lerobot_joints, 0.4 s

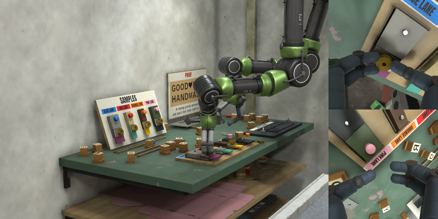R joints -54 11 84 -2 -113 -3, 361 164 79, 22 32 -92, 50 78 38, 22, tips 0 -20 129, 12 19 131, -12 19 131. L joints 58 -8 97 32 -109 62, 278 446 32, -3 5 -100, 41 -91 -6, 16, tips 0 19 127, 12 -14 131, -12 -13 130. Torso joints 816. Base. Camera -492 1823 435, 56 -81 -16, -82 -57 -1
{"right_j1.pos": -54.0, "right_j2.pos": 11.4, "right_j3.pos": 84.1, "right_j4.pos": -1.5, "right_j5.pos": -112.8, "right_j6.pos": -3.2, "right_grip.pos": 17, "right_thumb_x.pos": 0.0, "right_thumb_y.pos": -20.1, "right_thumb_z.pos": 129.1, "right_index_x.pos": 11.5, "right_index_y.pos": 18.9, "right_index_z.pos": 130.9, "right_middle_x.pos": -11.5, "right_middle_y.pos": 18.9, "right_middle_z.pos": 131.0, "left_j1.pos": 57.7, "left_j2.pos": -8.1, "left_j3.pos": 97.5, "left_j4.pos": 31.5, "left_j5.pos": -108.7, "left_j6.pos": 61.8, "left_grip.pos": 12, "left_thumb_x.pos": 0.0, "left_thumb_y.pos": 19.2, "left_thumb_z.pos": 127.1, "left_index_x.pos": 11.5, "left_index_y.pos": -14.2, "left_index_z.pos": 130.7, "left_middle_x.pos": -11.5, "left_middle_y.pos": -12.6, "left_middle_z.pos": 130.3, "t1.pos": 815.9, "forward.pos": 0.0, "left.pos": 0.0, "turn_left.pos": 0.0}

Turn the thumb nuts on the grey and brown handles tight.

{"right_j1.pos": -54.2, "right_j2.pos": 1.6, "right_j3.pos": 95.2, "right_j4.pos": -29.9, "right_j5.pos": -104.7, "right_j6.pos": -55.5, "right_grip.pos": 18, "right_thumb_x.pos": 0.0, "right_thumb_y.pos": -20.3, "right_thumb_z.pos": 129.2, "right_index_x.pos": 11.5, "right_index_y.pos": 19.0, "right_index_z.pos": 131.0, "right_middle_x.pos": -11.5, "right_middle_y.pos": 19.0, "right_middle_z.pos": 131.1, "left_j1.pos": 57.6, "left_j2.pos": -7.8, "left_j3.pos": 96.8, "left_j4.pos": 31.7, "left_j5.pos": -108.8, "left_j6.pos": 61.4, "left_grip.pos": 0, "left_thumb_x.pos": 0.0, "left_thumb_y.pos": 5.7, "left_thumb_z.pos": 120.1, "left_index_x.pos": 11.5, "left_index_y.pos": 0.9, "left_index_z.pos": 122.5, "left_middle_x.pos": -11.5, "left_middle_y.pos": -1.0, "left_middle_z.pos": 123.8, "t1.pos": 815.7, "forward.pos": 0.1, "left.pos": -0.2, "turn_left.pos": 0.0}
